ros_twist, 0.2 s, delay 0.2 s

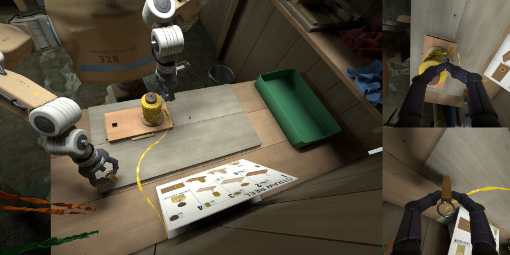R 539 -192 892, 20 13 -97, -53 85 0, 13, tips 0 -15 146, 0 15 146. L 370 80 1026, 0 0 -100, 98 19 1, 0, tips 0 6 145, 0 -8 146. Base. Camera 743 -82 1558, -36 33 -87, 42 89 16

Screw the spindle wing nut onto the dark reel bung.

right_twist: {linear: {x: -0.001, y: -0.003, z: 0.000}, angular: {x: 0.00, y: 0.00, z: 0.00}}
right_gripper: {position: 0.001}
right_thumb: {thumb_x: 0.000, thumb_y: 0.000, thumb_z: 0.000}
right_index: {index_x: 0.000, index_y: 0.000, index_z: 0.000}
left_twist: {linear: {x: -0.053, y: -0.090, z: 0.023}, angular: {x: 0.00, y: -0.01, z: -0.42}}
left_gripper: {position: 0.000}
left_thumb: {thumb_x: 0.000, thumb_y: 0.000, thumb_z: 0.000}
left_index: {index_x: 0.000, index_y: 0.000, index_z: 0.000}
cmd_vel: {linear: {x: 0.000, y: 0.000}, angular: {z: 0.00}}
